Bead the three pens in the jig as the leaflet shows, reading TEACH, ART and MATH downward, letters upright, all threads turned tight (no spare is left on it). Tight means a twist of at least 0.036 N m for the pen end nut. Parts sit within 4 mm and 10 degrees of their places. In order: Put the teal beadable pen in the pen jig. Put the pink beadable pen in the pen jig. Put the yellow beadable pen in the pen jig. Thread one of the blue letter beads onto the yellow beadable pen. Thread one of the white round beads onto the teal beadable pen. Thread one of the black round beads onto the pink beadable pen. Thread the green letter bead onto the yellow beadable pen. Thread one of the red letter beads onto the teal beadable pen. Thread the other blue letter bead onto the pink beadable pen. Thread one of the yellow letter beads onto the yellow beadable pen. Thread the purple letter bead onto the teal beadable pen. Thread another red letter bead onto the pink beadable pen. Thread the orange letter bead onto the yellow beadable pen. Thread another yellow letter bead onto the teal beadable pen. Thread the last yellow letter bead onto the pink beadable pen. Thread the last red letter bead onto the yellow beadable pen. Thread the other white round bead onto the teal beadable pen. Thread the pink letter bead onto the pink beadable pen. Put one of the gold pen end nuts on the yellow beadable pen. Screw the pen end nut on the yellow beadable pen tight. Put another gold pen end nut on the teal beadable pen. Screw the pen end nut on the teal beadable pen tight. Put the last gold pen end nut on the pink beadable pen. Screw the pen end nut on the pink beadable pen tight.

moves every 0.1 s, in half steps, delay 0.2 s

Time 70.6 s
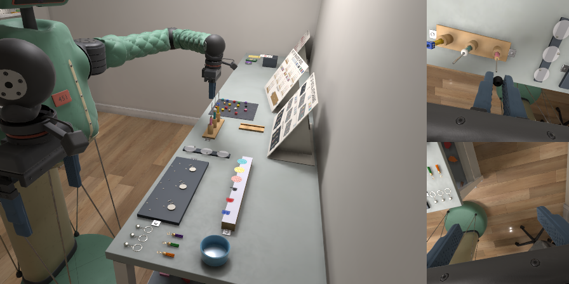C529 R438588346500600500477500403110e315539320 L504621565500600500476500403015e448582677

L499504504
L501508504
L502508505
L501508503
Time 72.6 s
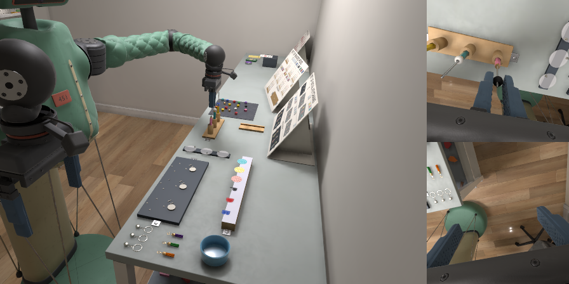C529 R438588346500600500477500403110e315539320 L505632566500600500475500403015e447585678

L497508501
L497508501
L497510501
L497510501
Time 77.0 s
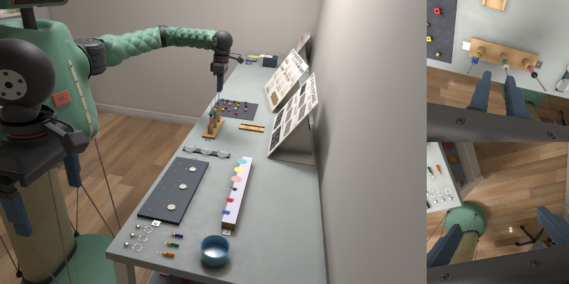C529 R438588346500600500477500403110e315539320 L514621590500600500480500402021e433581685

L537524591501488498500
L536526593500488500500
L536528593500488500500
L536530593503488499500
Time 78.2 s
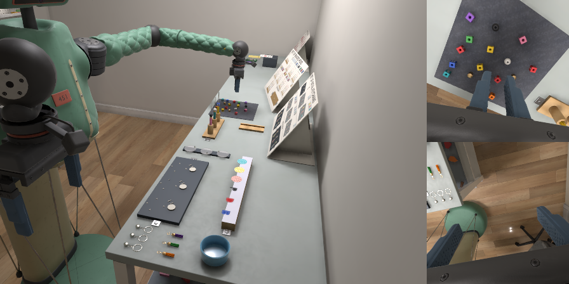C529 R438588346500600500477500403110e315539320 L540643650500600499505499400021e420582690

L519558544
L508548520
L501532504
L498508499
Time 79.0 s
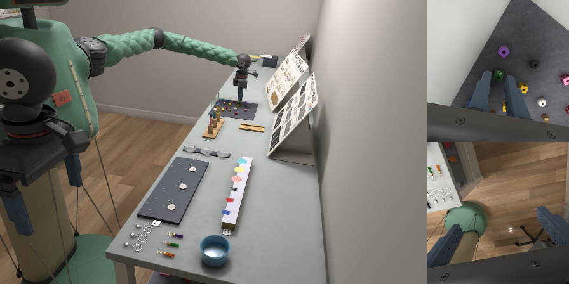C529 R438588346500600500477500403110e315539320 L546661665501600500508500400021e423585689

hold
L497494497
L498494495
hold
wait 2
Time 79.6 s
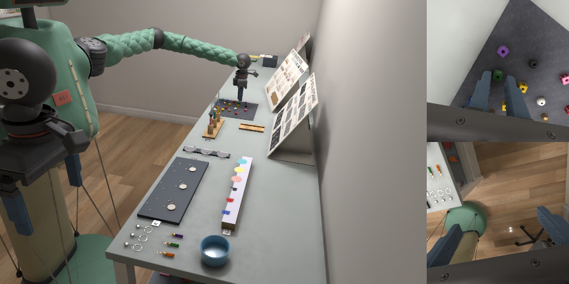C529 R438588347500600500477500403110e315539320 L546661664501600500508500400021e423585689

L494508498499506502500
L492518499499512502500
L494524500498510499500
L498520499
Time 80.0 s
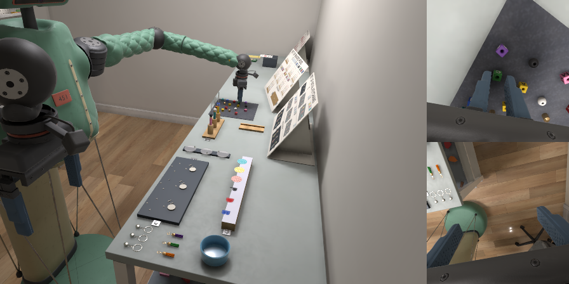C529 R438588346500600500477500403110e315539320 L545662664500600500505500400021e423585689

L498510499
hold
hold
L498496499500500500488
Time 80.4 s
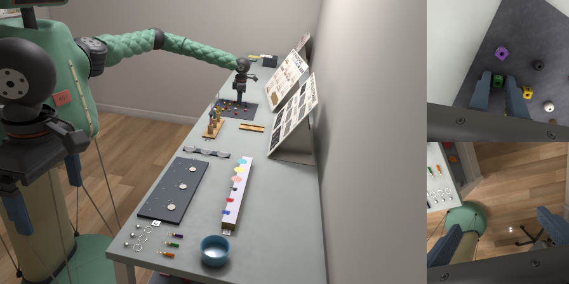C529 R439588347500600500477500403110e315539320 L545666664500600499502499400021e424585689

L498496499
hold
hold
L497492497
L497476497
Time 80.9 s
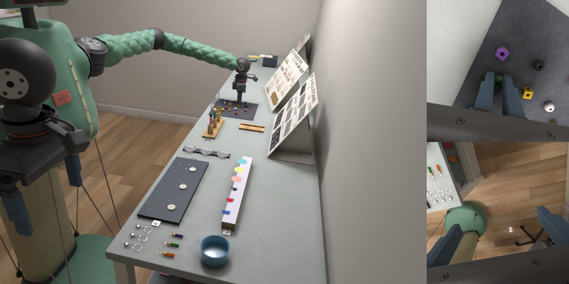C529 R439588347500600500477500403110e315539320 L545666664500600499502499400013e424585689

L494460492
L486446474
L474440451500502500500
L467436436500506500500
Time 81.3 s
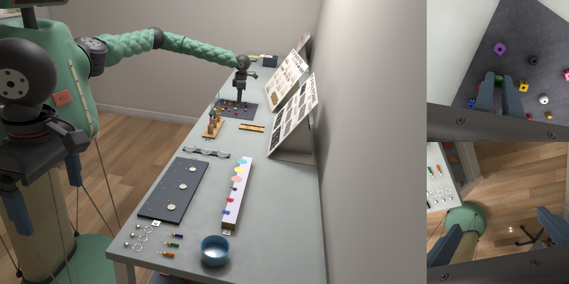C529 R439588347500600500477500403110e315539320 L544660662500600499502499400013e422584690

L462436426500508500500
L461438423499510502500
L461440423499512502500
L461442421500512500500
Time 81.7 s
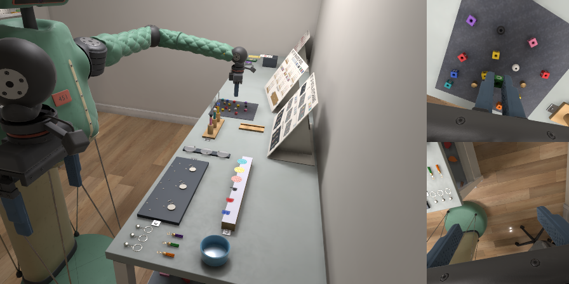C529 R438588346500600500477500403110e315539320 L538648649501600500498500400013e419582691

L459442421500512500500
L458444420499514502500
L459444421499514502500
L460446419499512502500
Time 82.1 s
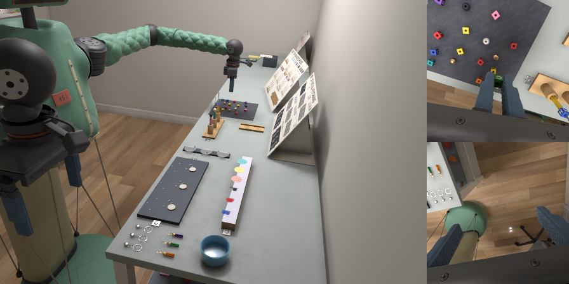C529 R438588346500600500477500403110e315539320 L529636632500600500488500401013e417581691

L459448421498510499500
L458450418498510499500
L458452420499508502500
Re509500499 L463464430499504502500e534496488
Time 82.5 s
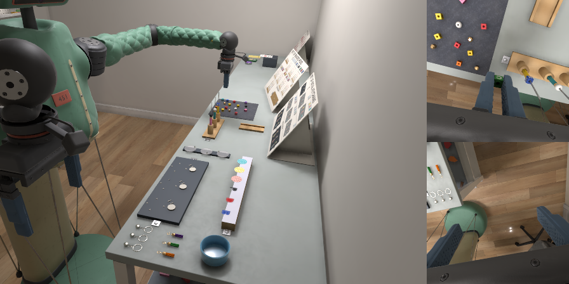C529 R438588346500600500477500403110e315539320 L520623612501600500478500402013e420581690

L472478446500502500500
L476492458
L485510476
L496514494
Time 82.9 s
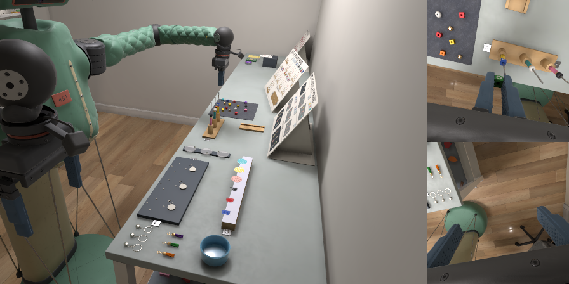C529 R438588346500600500477500403110e315539320 L514619600500600500476500403013e425580689

hold
hold
L497498501
hold
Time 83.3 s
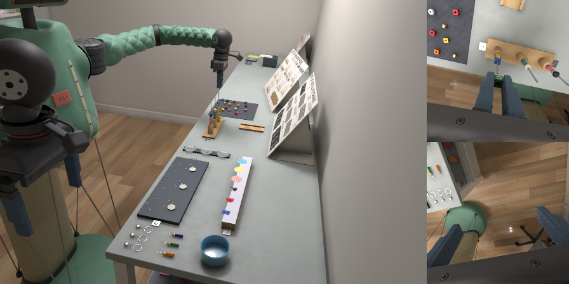C529 R438588346500600500477500403110e315539320 L513621600500600500476500403013e425581688

hold
L497498501
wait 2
L497500501
L497504501
L497506501500502500500
L497508501
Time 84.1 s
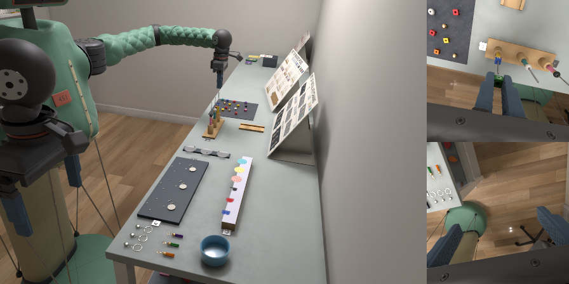C529 R438588346500600500477500403110e315539320 L513622600500600500476500403013e425581689

L497508501
L497508501
L498508499
L498508499
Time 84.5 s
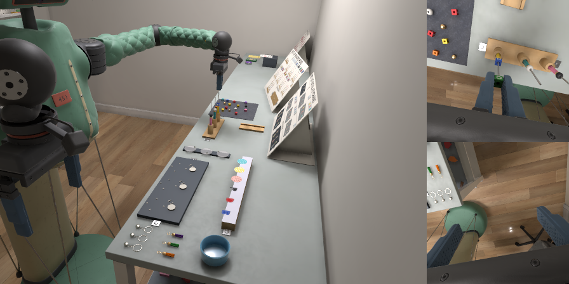C529 R438588346500600500477500403110e315539320 L513624600500600500475500403013e424581689

L497508501
L497508501
L497508501
L498508499
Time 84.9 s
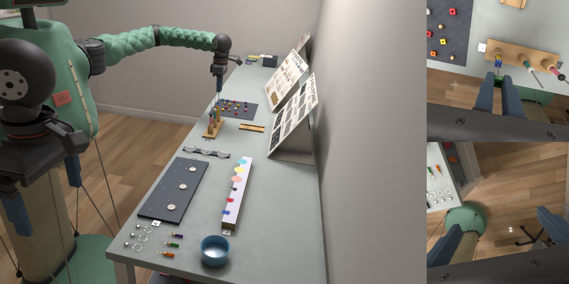C529 R438588346500600500477500403110e315539320 L513626600500600500475500403013e424581689

L498508499
L498508499
L497508501
L497508501
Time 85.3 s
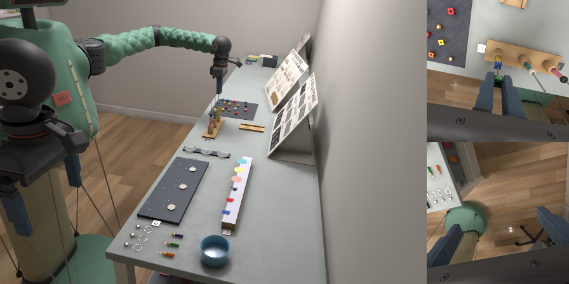C529 R438588346500600500477500403110e315539320 L513629600500600500475500403013e424581689

L497510501
L497508501
L498508499
L498508499
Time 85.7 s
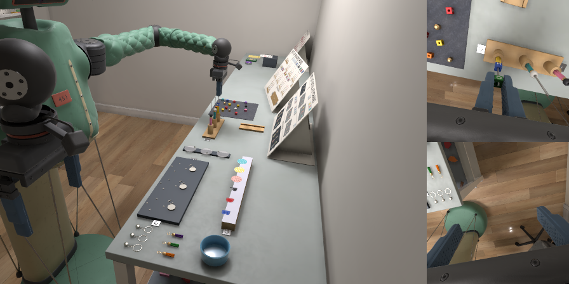C529 R438588346500600500477500403110e315539320 L513631600500600500475500403013e424582689

L498508499
L497508501
L497510501
L497510501
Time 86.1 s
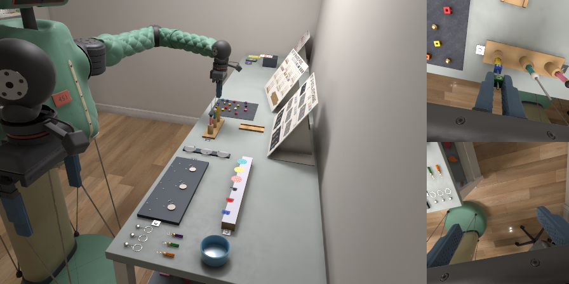C529 R438588346500600500477500403110e315539320 L513633600500600500475500403013e424582689

L497508501
L498508499
L498508499
L500508500
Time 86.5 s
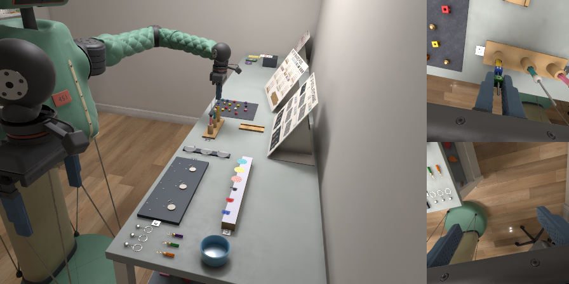C529 R438588346500600500477500403110e315539320 L513636600500600500475500403013e424582689

L499508502
L497508501
L497508501
L498508499
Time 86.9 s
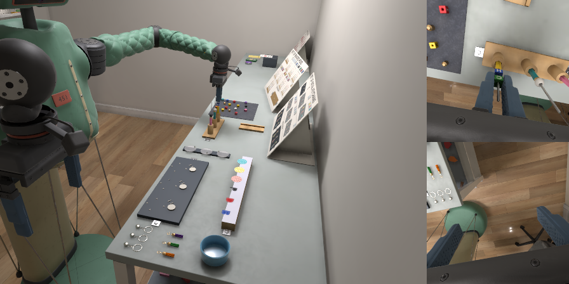C529 R438588346500600500477500403110e315539320 L513639600500600500475500403013e424583689

L498508499
hold
hold
hold
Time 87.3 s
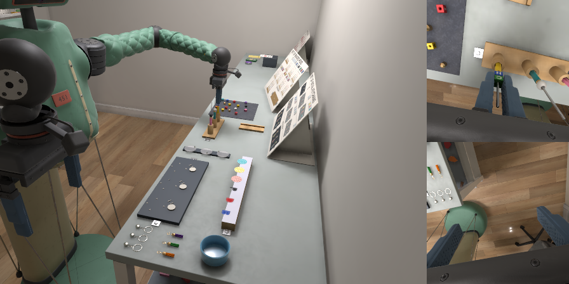C529 R438588346500600500477500403110e315539320 L513640600500600500475500403013e424583689

L497498501500500500510
L497498501500500500509
hold
hold
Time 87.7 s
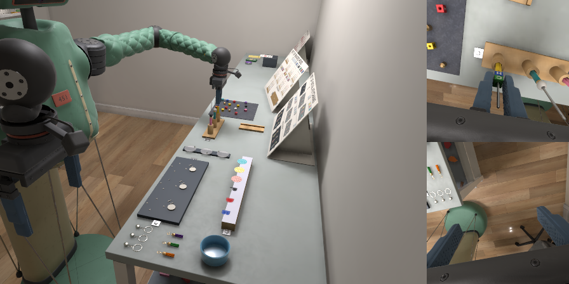C529 R438588346500600500477500403110e315539320 L513641600500600500475500403022e424583689

L498484499
L498460499
L497436501
L497418501
